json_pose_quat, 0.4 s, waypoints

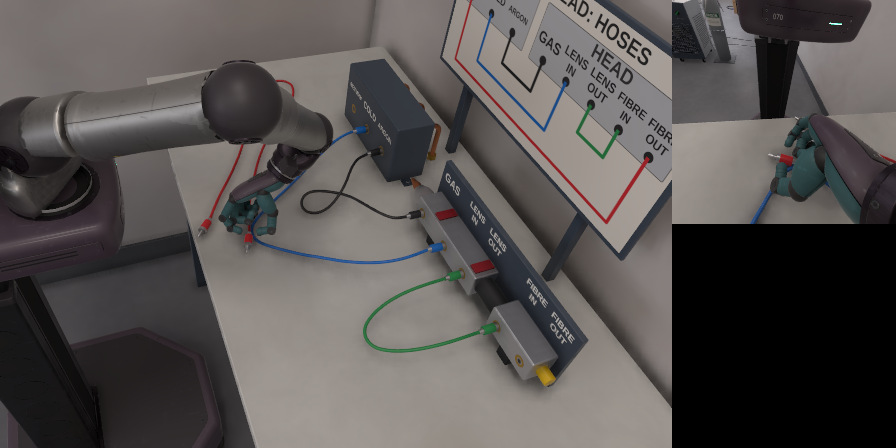R 366 -38 29, -15 -44 -89, -89 45 -7, 15, tips 17 25 106, 17 67 107, 6 44 74, -9 40 66, -21 39 59. Base. Camera 190 -749 874, 31 60 -74, 93 -36 9
{"arm": {"position": [0.366, -0.038, 0.029], "rotation": [0.181, 0.503, -0.831, 0.154], "gripper": 0.015, "thumb": [0.017, 0.025, 0.106], "index": [0.017, 0.067, 0.107], "middle": [0.006, 0.044, 0.074], "ring": [-0.009, 0.040, 0.066], "little": [-0.021, 0.039, 0.059]}, "base": [0.000, 0.000, 0.000]}

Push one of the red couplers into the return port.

{"arm": {"position": [0.365, -0.040, 0.026], "rotation": [0.193, 0.539, -0.805, 0.156], "gripper": 0.014, "thumb": [0.017, 0.026, 0.106], "index": [0.017, 0.068, 0.107], "middle": [0.006, 0.044, 0.075], "ring": [-0.010, 0.040, 0.066]}}
